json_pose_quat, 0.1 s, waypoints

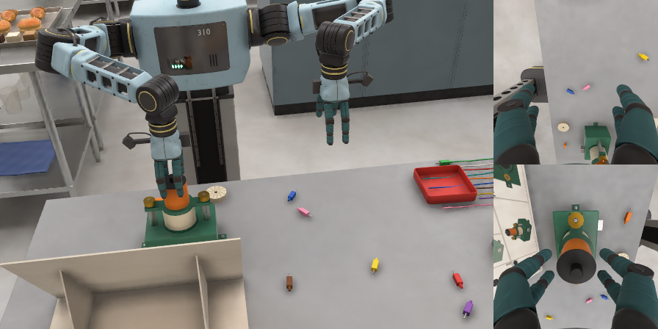R 520 -61 195, 0 -1 -100, -100 0 0, 67, tips 19 -42 131, 19 42 131, -19 42 131, -19 -42 131. L 409 331 236, 0 0 -100, 100 0 0, 112, tips 19 66 131, 19 -66 131, -19 -66 131, -19 66 131. Base. Camera 1477 76 885, -82 3 -57, 8 99 -6
{"right": {"position": [0.520, -0.061, 0.195], "rotation": [0.002, 0.709, -0.705, 0.002], "gripper": 0.067, "thumb": [0.019, -0.042, 0.131], "index": [0.019, 0.042, 0.131], "middle": [-0.019, 0.042, 0.131], "ring": [-0.019, -0.042, 0.131]}, "left": {"position": [0.409, 0.331, 0.236], "rotation": [0.001, 0.707, 0.707, -0.001], "gripper": 0.112, "thumb": [0.019, 0.066, 0.131], "index": [0.019, -0.066, 0.131], "middle": [-0.019, -0.066, 0.131], "ring": [-0.019, 0.066, 0.131]}, "base": [0.000, 0.000, 0.000]}

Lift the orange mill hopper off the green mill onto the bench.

{"right": {"position": [0.520, -0.061, 0.173], "rotation": [-0.001, 0.706, -0.708, 0.002], "gripper": 0.056, "thumb": [0.019, -0.035, 0.131], "index": [0.019, 0.033, 0.131], "middle": [-0.019, 0.034, 0.131], "ring": [-0.019, -0.033, 0.131]}, "base": [0.000, -0.001, 0.000]}
